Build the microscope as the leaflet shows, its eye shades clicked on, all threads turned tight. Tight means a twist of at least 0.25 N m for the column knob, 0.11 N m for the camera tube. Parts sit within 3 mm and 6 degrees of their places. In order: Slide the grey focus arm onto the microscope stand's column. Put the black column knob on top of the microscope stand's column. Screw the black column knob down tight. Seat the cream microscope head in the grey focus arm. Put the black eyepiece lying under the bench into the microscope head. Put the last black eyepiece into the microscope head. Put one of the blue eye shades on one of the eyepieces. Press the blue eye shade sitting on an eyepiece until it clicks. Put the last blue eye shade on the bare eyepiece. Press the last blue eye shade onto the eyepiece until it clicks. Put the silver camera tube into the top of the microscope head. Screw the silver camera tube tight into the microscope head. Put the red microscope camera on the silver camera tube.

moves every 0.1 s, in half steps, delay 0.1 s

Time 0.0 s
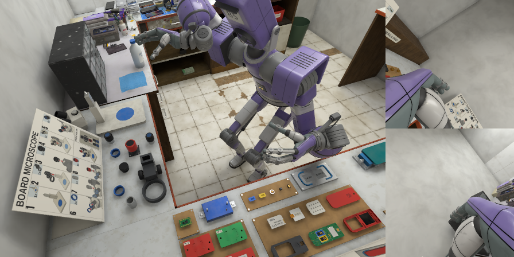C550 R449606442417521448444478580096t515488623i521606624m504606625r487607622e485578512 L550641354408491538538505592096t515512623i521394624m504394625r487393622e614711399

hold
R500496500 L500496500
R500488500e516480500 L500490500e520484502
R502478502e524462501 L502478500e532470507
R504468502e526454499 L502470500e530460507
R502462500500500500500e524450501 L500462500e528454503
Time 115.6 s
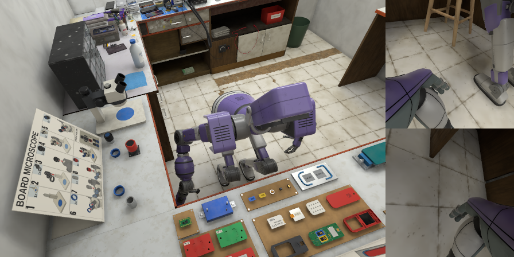C550 R446859389486592536446523419096t515488623i524606624m506607625r490540566e471758448 L645843489443577530506468594096t515512623i521394624m504394625r487393622e627747493

R420546494452572513500e576558480
R454552517460562505500e572550478
R483556530466554499500e569544475
R505554534472546497500e563538475
R519548530480536496500
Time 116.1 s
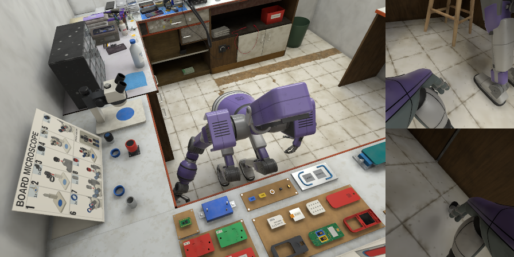C550 R435873392496600507409499458096t515488623i524606624m506607625r490540566e489771442 L645843489443577530506468594096t515512623i521394624m504394625r487393622e627747493

R525540525486526494500
R518524514492514496500
R510510506496506498500
hold
R500500500
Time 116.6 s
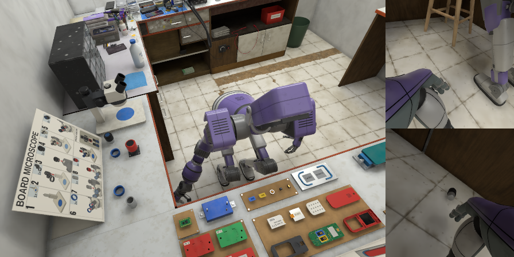C550 R439879395500600500405500470096t515487623i524606624m506607625r490540566e495774439 L645843489443577530506468594096t515512623i521394624m504394625r487393622e627747493

hold
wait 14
B500497500
B501491500
B502484500
B502478500
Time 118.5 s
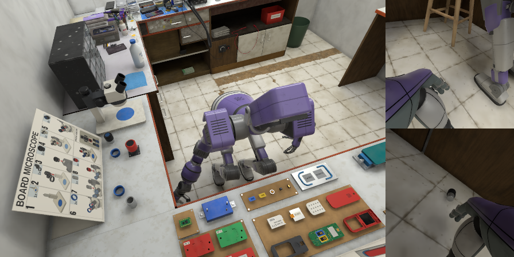C550 R436879394500600500405500470096t515487623i524606624m506607625r490540566e492774438 L642843488443577530506468595096t515512623i521394624m504394625r487393622e624747492

B502474500
B503471500
B504468500
B504466501
B504464501
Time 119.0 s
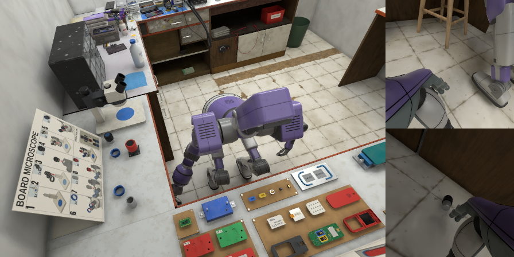C550 R420879389500600500405500470096t515487623i524606624m506607625r490540566e476774433 L626843483443577530506468594096t515512623i521394624m504394625r487393622e608747487

B503466500
B503468500
B503471500
B503474500
B502479500
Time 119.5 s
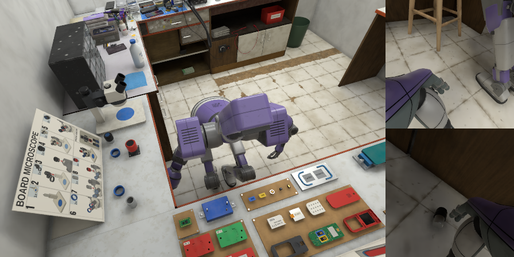C550 R404879384500600500405500470096t515487623i524606624m506607625r490540566e460774428 L610843478443577530506468594096t515512623i521394624m504394625r487393622e592747482

B502485501
B501491501
hold
hold
B500500500
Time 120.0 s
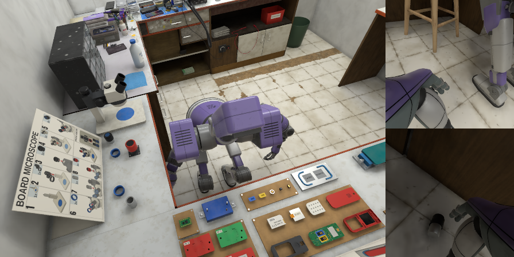C550 R400879382500600500405500470096t515487623i524606624m506607625r490540566e456774426 L605843477443577530506468595096t515512623i521394624m504394625r487393622e588747481

hold
hold
hold
hold
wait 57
R494504492500496500500
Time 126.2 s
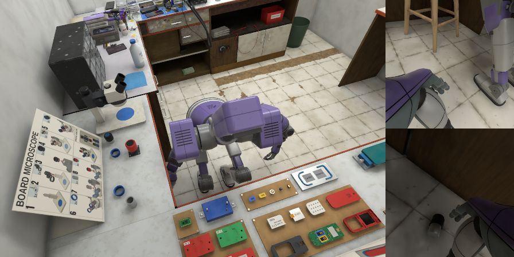C550 R400879382500600500405500470096t515487623i524606624m506607625r490540566e456774426 L605843477443577530506468595096t515512623i521394624m504394625r487393622e588747481

R488506484500494500500
R485510476500492500500
R483512474500490500500
R483516474500488500500
R484518480500490500500
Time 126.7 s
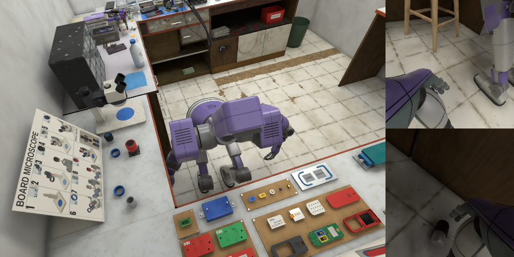C550 R396882376500600500408500462096t515488623i524606624m506607625r490540566e451775418 L605843477443577530506468595096t515512623i521394624m504394625r487393622e588747481

R488520490500496502500
R490520496
R480512500502502504500
R484510504
R510522508502500498500e509504436
